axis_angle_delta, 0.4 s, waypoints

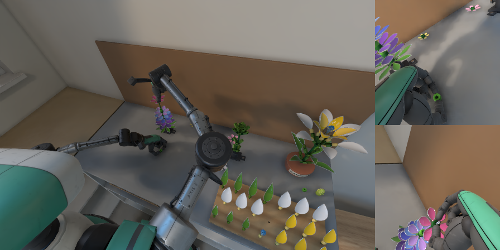R 662 -45 241, -4 12 -99, 91 42 1, 3, tips 17 33 107, 19 58 109, 7 45 63, -10 43 56, -22 41 51. L 516 -51 -3, -16 -27 -95, -87 50 1, 4, tips 18 -33 106, 18 -61 108, 6 -43 74, -10 -41 66, -21 -39 59. Base. Camera 101 -351 761, 61 20 -76, 19 -98 -10

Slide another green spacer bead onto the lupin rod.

right position: -0.1 0.5 -4.5; rotation: 0.90 0.43 0.00 9.0; gripper: 0.0; thumb: 0.1 0.8 -0.4; index: 0.1 -0.8 -0.5; middle: 0.0 0.0 0.0; ring: 0.0 -0.1 0.1; little: 0.0 0.0 0.0
left position: 0.1 0.1 0.1; rotation: -0.72 0.14 -0.68 0.7; gripper: 0.0; thumb: 0.1 -0.4 -0.3; index: 0.1 0.6 -0.3; middle: 0.0 0.0 -0.3; ring: 0.0 0.0 -0.3; little: 0.0 0.0 -0.2
base: 0.0 0.0 0.0
